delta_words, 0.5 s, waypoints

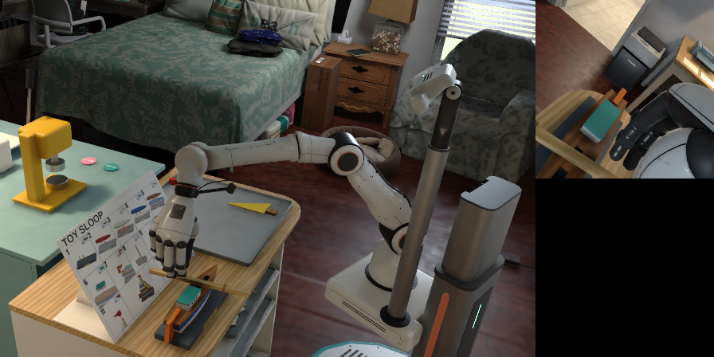R -147 949 1201, 1 100 1, -26 1 -97, 21, tips 21 45 177, 33 87 178, 9 87 178, -14 57 94, -30 55 84. Base. Camera 1070, 4 48 88, 100 -9 0

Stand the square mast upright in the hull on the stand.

R down 27 tipaway 0 open 1t500499500r500500500l500500500
